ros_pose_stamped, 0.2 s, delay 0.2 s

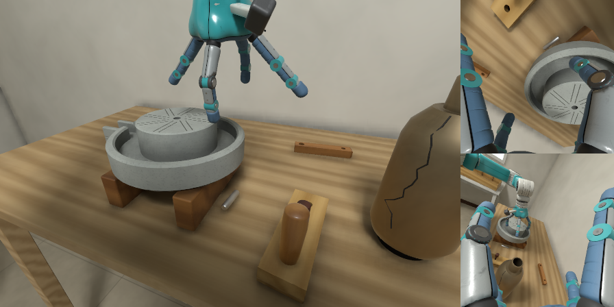R 432 -190 412, 10 99 -11, 96 -12 -26, 126, tips 0 -73 123, 92 0 112, 0 72 123, -92 0 112. L 442 191 191, 24 3 -97, -97 -8 -25, 103, tips 0 60 123, 96 0 109, 0 -57 123, -96 0 109. Base. Head 28 28. Camera 157 43 262, 78 41 -47, 47 -88 0
right_pose: {position: {x: 0.4322, y: -0.1903, z: 0.4123}, orientation: {x: -0.614, y: -0.423, z: -0.429, w: 0.510}}
right_gripper: {position: 0.1261}
right_thumb: {thumb_x: 0.0000, thumb_y: -0.0726, thumb_z: 0.1232}
right_index: {index_x: 0.0920, index_y: 0.0000, index_z: 0.1122}
right_middle: {middle_x: 0.0000, middle_y: 0.0724, middle_z: 0.1233}
right_ring: {ring_x: -0.0920, ring_y: 0.0000, ring_z: 0.1122}
left_pose: {position: {x: 0.4421, y: 0.1914, z: 0.1908}, orientation: {x: -0.730, y: 0.672, z: -0.081, w: 0.094}}
left_gripper: {position: 0.1035}
left_thumb: {thumb_x: 0.0000, thumb_y: 0.0595, thumb_z: 0.1234}
left_index: {index_x: 0.0962, index_y: 0.0000, index_z: 0.1087}
left_middle: {middle_x: 0.0000, middle_y: -0.0574, middle_z: 0.1233}
left_ring: {ring_x: -0.0960, ring_y: 0.0000, ring_z: 0.1088}
base: {forward: 0.0000, left: 0.0000, turn_left: 0.000}
head: {pan: 0.487, tilt: 0.487}

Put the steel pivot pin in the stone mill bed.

right_pose: {position: {x: 0.4320, y: -0.1902, z: 0.4123}, orientation: {x: -0.614, y: -0.423, z: -0.429, w: 0.510}}
right_thumb: {thumb_x: 0.0000, thumb_y: -0.0725, thumb_z: 0.1232}
right_index: {index_x: 0.0954, index_y: 0.0000, index_z: 0.1091}
right_ring: {ring_x: -0.0954, ring_y: 0.0000, ring_z: 0.1091}
left_pose: {position: {x: 0.4417, y: 0.1429, z: 0.1779}, orientation: {x: -0.807, y: 0.561, z: -0.142, w: 0.123}}
left_gripper: {position: 0.0921}
left_thumb: {thumb_x: 0.0000, thumb_y: 0.0548, thumb_z: 0.1234}
left_index: {index_x: 0.0962, index_y: 0.0000, index_z: 0.1089}
left_middle: {middle_x: 0.0000, middle_y: -0.0497, middle_z: 0.1233}
left_ring: {ring_x: -0.0964, ring_y: 0.0000, ring_z: 0.1083}
head: {pan: 0.485, tilt: 0.487}
